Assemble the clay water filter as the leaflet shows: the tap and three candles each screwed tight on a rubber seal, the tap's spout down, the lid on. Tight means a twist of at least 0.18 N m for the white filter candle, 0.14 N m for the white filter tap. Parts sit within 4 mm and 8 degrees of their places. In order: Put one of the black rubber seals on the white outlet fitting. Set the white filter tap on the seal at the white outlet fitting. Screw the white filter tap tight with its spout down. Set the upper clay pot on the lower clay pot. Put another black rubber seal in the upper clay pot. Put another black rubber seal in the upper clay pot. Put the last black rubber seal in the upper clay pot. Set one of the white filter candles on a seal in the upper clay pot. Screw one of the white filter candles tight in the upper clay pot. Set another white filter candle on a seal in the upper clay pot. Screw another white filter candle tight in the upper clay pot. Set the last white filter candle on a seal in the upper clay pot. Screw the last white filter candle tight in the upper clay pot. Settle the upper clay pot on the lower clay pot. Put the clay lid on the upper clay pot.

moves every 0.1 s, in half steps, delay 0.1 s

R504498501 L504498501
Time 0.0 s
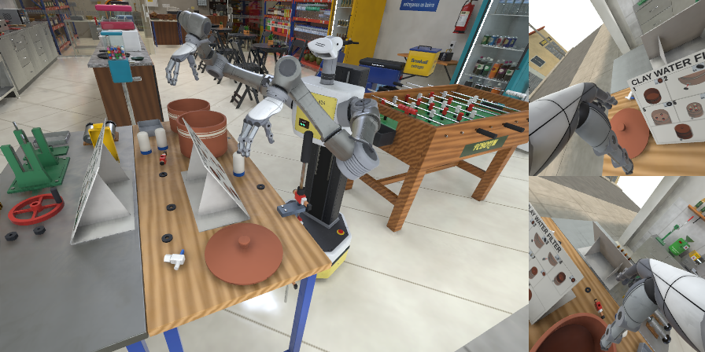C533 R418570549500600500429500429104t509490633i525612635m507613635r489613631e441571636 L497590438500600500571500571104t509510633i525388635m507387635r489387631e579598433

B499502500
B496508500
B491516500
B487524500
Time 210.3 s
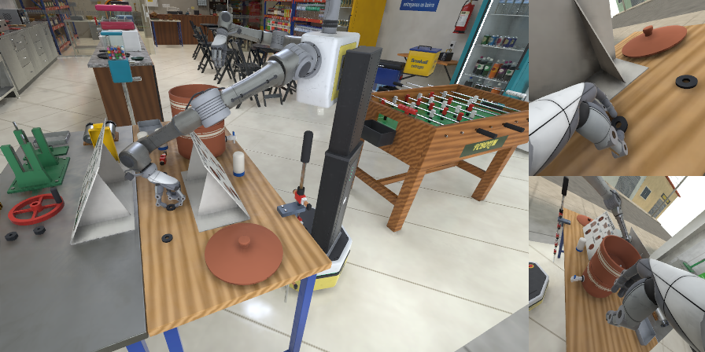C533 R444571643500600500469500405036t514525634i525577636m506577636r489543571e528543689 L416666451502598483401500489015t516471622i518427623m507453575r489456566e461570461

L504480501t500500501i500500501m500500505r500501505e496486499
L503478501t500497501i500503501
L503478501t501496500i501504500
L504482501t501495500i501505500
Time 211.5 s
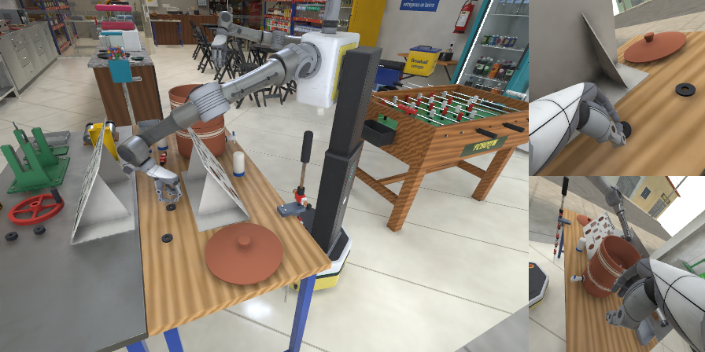C533 R444571643500600500470500405036t514525634i525577636m506577636r489543571e528543689 L416660451502598483401500489000t518457622i519440624m507453580r489457571e461564458

Lt498511500i498490500
Lt498512500i498489500
Lt498512500i498489500
Lt498512500i499489500
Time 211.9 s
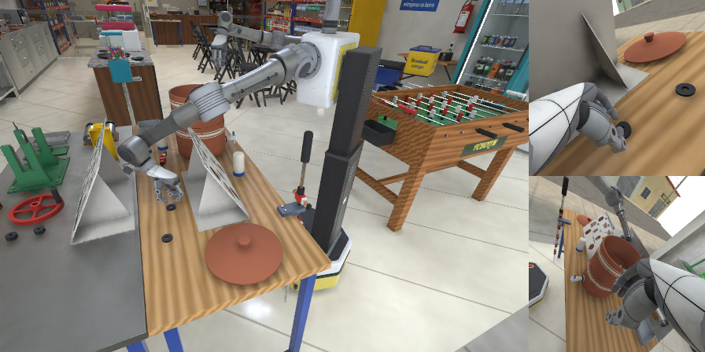C533 R444571643500600500469500405036t514525634i525577636m506577636r489543571e528543689 L416660451502598483401500489009t517467622i518431624m507453580r489457571e461564458

Lt498509500i499491500
Lt499506500
hold
hold
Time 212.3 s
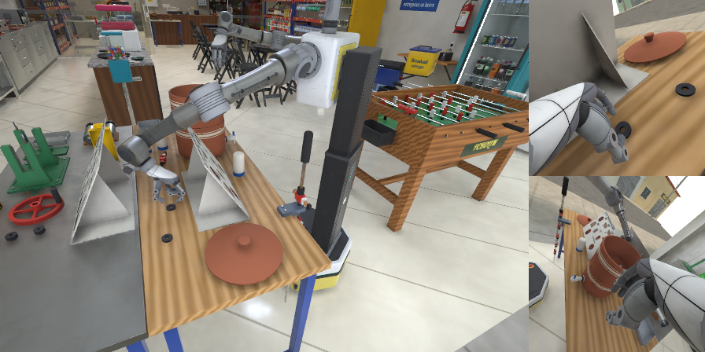C533 R444571643500600500469500405036t514525634i525577636m506577636r489543571e528543689 L416660451502598483401500489027t515479622i517419624m507453580r489457571e461564458

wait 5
L503502501
L503510501
L503514501
L503516501
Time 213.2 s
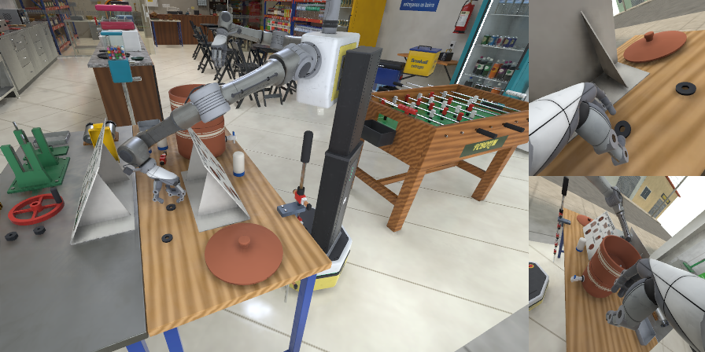C533 R444571643500600500469500405036t514525634i525577636m506577636r489543571e528543689 L416662451502598483401500489028t515480622i516418624m507453580r489457571e461565459

L503518501
L504518501
L504512501
L503508501
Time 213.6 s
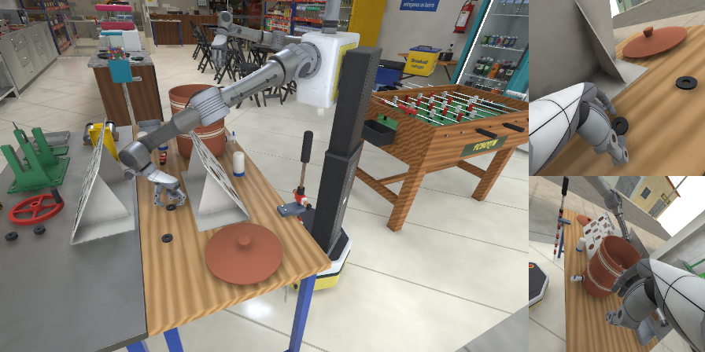C533 R444571643500600500469500405036t514525634i525577636m506577636r489543571e528543689 L416666451502598483401500489028t515480622i516418624m507453580r489457571e461569461

L503502501
hold
hold
Lt500498500i500502500
Lt501495500i501505500
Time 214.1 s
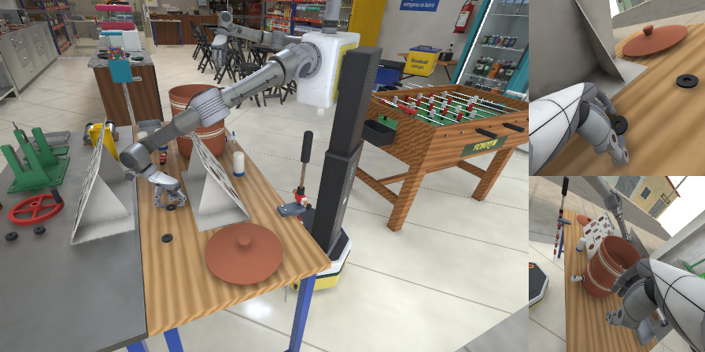C533 R444571643500600500470500405036t514525634i525577636m506577636r489543571e528543689 L416667451502598483401500489028t515480622i517418624m507453580r489457571e461570462

hold
Lt501496500i501505500
Lt500496500i500505500
Lt501496500
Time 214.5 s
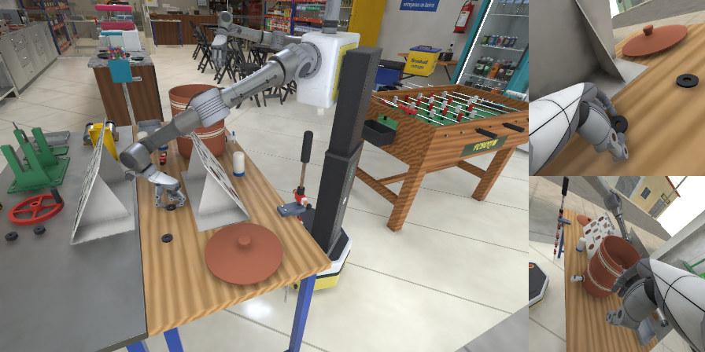C533 R444571643500600500469500405036t514525634i525577636m506577636r489543571e528543689 L416667451502598483401500489021t515476622i518423623m507453580r489457571e461570462

Li500504500
Lt501496500i501504500
Lt500500501i500501500
Lt500499500i500501500m500500498r500500498
Lm500500497r500500497
Lt500498500i500502500m500500496r500500497
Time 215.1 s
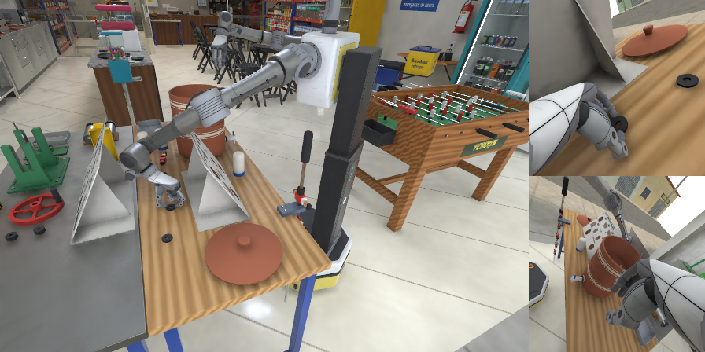C533 R444571643500600500469500405036t514525634i525577636m506577636r489543571e528543689 L416667451502598483401500489017t516473622i518426623m507453580r489457571e461570462

Lr500499497
hold
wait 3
L502498499
hold
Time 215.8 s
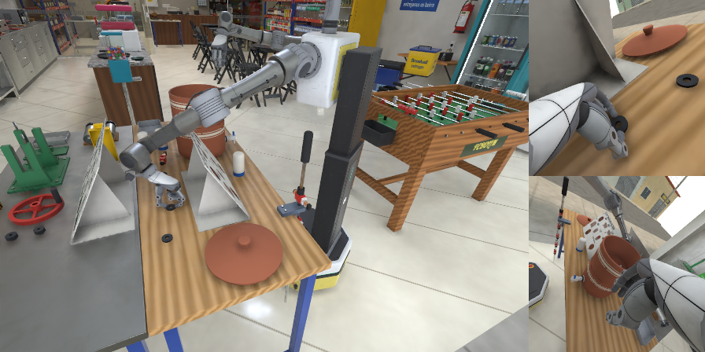C533 R444571643500600500469500405036t514525634i525577636m506577636r489543571e528543689 L416667451502598483401500489017t516473622i517427623m507453576r489455567e461570462

L502496499
hold
L504496501t500497499i500503499m500500499
hold
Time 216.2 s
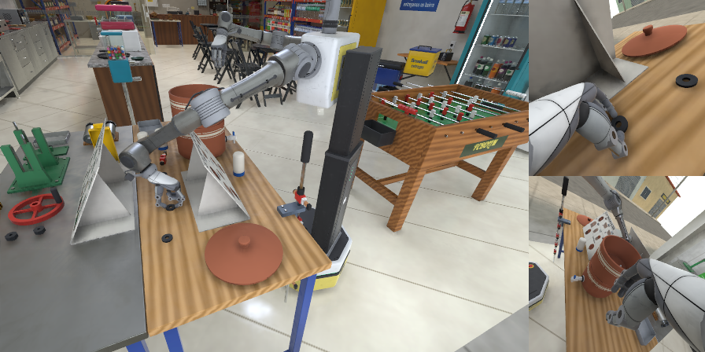C533 R444571643500600500469500405036t514525634i525577636m506577636r489543571e528543689 L416667451502598483401500489016t516472622i517426624m507453576r489455567e461570462

L504494501
hold
hold
L503496501
